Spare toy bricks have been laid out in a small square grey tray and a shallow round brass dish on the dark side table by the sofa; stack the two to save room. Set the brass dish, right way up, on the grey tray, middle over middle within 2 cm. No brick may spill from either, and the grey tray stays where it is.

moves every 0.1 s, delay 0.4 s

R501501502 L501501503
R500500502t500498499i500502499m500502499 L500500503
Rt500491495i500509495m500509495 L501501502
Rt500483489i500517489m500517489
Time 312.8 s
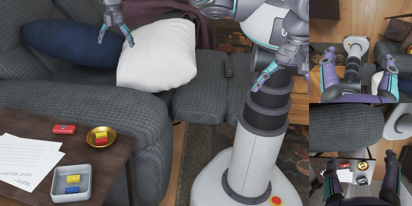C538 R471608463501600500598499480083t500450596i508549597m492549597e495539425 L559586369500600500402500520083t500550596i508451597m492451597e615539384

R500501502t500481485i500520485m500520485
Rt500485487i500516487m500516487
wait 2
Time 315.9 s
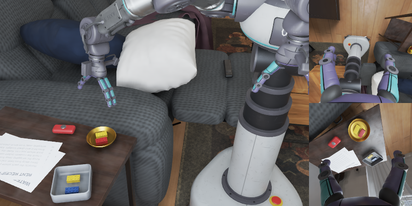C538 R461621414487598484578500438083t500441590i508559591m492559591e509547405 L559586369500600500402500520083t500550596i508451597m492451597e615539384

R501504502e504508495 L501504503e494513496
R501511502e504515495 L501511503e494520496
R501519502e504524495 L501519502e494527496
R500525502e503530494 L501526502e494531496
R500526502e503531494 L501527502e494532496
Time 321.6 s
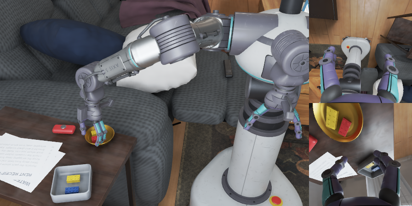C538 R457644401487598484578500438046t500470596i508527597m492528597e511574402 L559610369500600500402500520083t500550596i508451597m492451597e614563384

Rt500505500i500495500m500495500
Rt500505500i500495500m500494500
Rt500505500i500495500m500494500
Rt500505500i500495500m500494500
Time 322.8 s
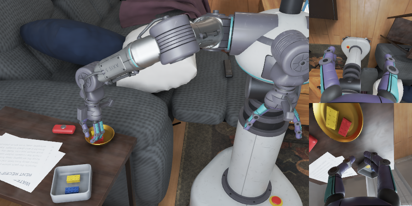C538 R457644401487598484578500438012t500486596i508510597m492510597e511574402 L559610369500600500402500520083t500550596i508451597m492451597e614563384

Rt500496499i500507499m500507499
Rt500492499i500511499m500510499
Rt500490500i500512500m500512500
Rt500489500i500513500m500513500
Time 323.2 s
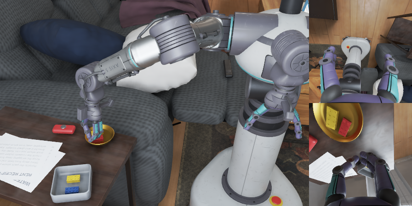C538 R457644401487598484578500438000t500492596i508504597m492503597e511574402 L559610369500600500402500520083t500550596i508451597m492451597e614563384

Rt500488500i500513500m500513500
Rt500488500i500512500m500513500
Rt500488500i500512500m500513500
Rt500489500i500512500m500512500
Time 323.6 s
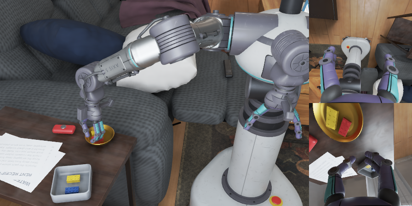C538 R457644401487598484578500438023t500482596i508517597m492516597e511574402 L559610369500600500402500520083t500550596i508451597m492451597e614563384

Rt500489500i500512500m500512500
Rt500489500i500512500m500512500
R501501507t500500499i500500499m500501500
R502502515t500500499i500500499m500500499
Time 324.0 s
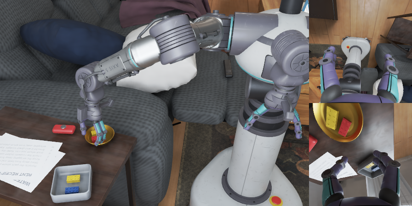C538 R457644401487598484578500438052t500468596i508531597m492531597e511574402 L559610369500600500402500520083t500550596i508451597m492451597e614563384

R503502524t500497500i500502500m500502500
R503503530t500492500i500508500m500508500
R503503529t500491501i500510500m500510500
R503503522t500491499i500511498m500510498
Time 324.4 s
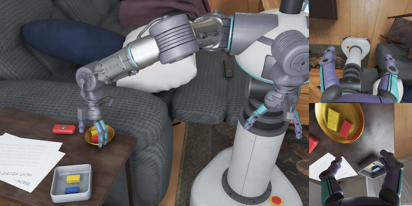C538 R458645404487598484578500438064t500462596i508537597m492538597e510573403 L559610369500600500402500520083t500550596i508451597m492451597e614563384

R502502514t500489496i500511496m500510496
R501501509t500488494i500511495m500511495
R501501506
Ri500504497m500505497
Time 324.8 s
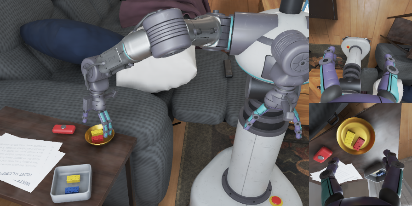C538 R459646414487598484579500438083t500452596i508549596m492548596e507571406 L559610369500600500402500520083t500550596i508451597m492451597e614563384

hold
hold
hold
hold
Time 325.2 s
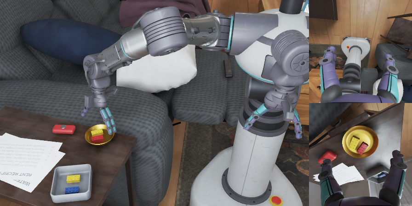C538 R459646416487598484578500438083t500440590i508559591m492559592e506571407 L559610369500600500402500520083t500550596i508451597m492451597e614563384

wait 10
R501507502t500507504i500498502m500495503
R501513501t500508505i500496503m500493504
R501518501t500507504i500496503
R501519502t500506503i500494503m500494503
R501517502i500494503m500495503
R501514502t500503501i500495503m500495502
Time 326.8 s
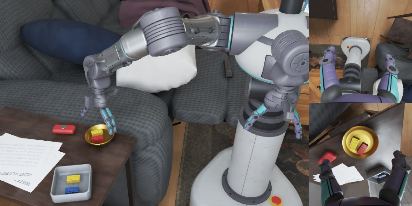C538 R459648416487598484578500438083t500443592i508558591m492557592e505573406 L559610369500600500402500520083t500550596i508451597m492451597e614563384

R501509502t500502500i500496502m500496501
R501505502t500502500i500496501m500496500
R501503502i500495501m500495500
Rt500504500i500495500m500495500
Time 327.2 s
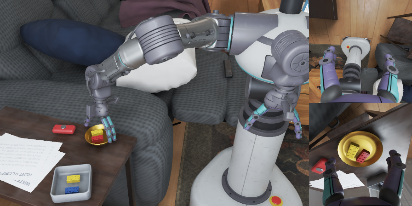C538 R459655416487598484578500438083t500450596i508552595m492551596e503577406 L559610369500600500402500520083t500550596i508451597m492451597e614563384

Rt500505500i500495500m500495500
Ri500495500m500499500
Rt500499500i500497500
Rt500506502i500496501m500494501
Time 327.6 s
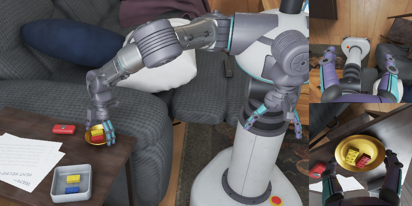C538 R459657416487598484578500438082t500452596i508546597m492545597e502578406 L559610369500600500402500520083t500550596i508451597m492451597e614563384

R501500502t500513503i500492502m500488502
Rt500519503i500489502m500486502
Ri500489502
Rt500518502i500488502m500486502
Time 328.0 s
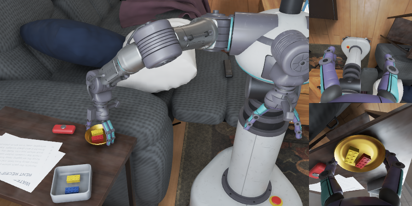C538 R459657416487598484578500438079t500453595i508543596m492544596e502578406 L559610369500600500402500520083t500550596i508451597m492451597e614563384

R501500502
R501496502t500517502
R501490502
R501482501
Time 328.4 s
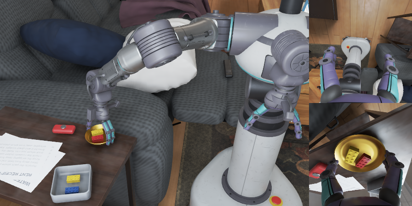C538 R459657416487598484578500438076t500455596i508542597m492543596e502578406 L559610369500600500402500520083t500550596i508451597m492451597e614563384

R500476498
R498476489
R495480477
R492489467
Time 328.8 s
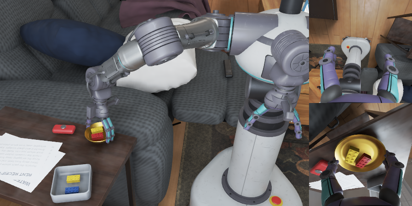C538 R459652416487598484578500438075t500456596i508542597m492543596e504575406 L559610369500600500402500520083t500550596i508451597m492451597e614563384

R491496461
R491500459
R491501459
R492501459
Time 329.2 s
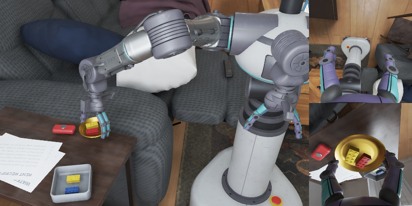C538 R456644406487598484578500438075t500456596i508542597m492543596e509573404 L559610369500600500402500520083t500550596i508451597m492451597e614563384

R492500460
R494501466
R495503474
R498505483
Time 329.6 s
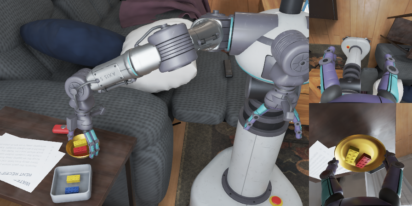C538 R452644388487598484578500438075t500456596i508542597m492543596e510580401 L559610369500600500402500520083t500550596i508451597m492451597e614563384

R500506492
R502505498
R502504502
hold
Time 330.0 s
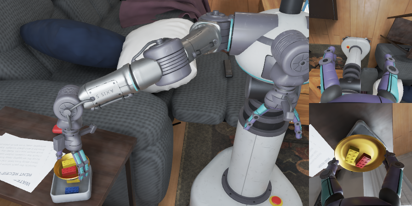C538 R449646374487598484578500438075t500456596i508542597m492543596e506587401 L559610369500600500402500520083t500550596i508451597m492451597e614563384

hold
hold
hold
hold
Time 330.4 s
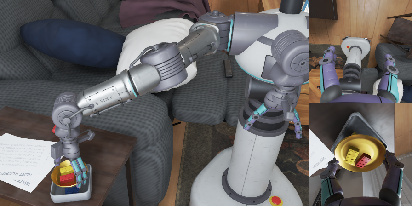C538 R448647373487598484578500438075t500456596i508542597m492543596e505589402 L559610369500600500402500520083t500550596i508451597m492451597e614563384

R504499504
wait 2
R503499504
hold
R503500504t500516502i500487502
R503503504499500499500
R503506505497500497500
R503509506497500496500
R503510506497500496500
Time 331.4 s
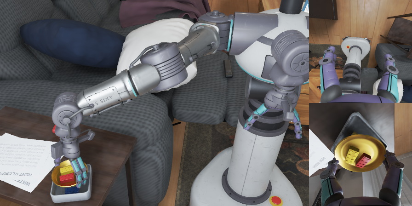C538 R448647373487598484578500438075t500456596i508542597m492543596e505589402 L559610369500600500402500520083t500550596i508451597m492451597e614563384

R503507505497500496500
R503505505497500497500
R504503504
hold
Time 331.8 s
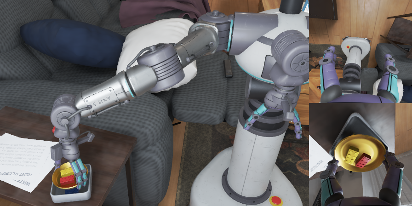C538 R448650373491598481578495438076t500455596i508542597m492542596e503591404 L559610369500600500402500520083t500550596i508451597m492451597e614563384

R505500504499500500500
hold
hold
Rt500512502i500490502m500489502
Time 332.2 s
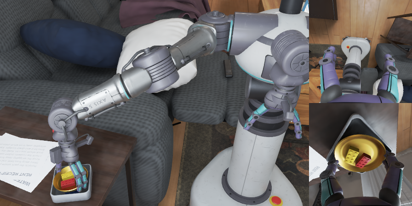C538 R448653373495597478578490438076t500455596i508542597m492542596e501593405 L559610369500600500402500520083t500550596i508451597m492451597e614563384

Rt500504501i500497501m500496501
Rt500499500i500501500m500501500
hold
Ri500501500m500501500
Rt500500501i500501500m500501500
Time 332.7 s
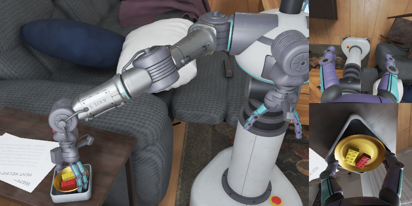C538 R448653373495597478578490438076t500455596i508542597m492542596e501593405 L559610369500600500402500520083t500550596i508451597m492451597e614563384

Rt500498500i500503500m500503500
Rt500498500
hold
Rm500501500
Ri500501500
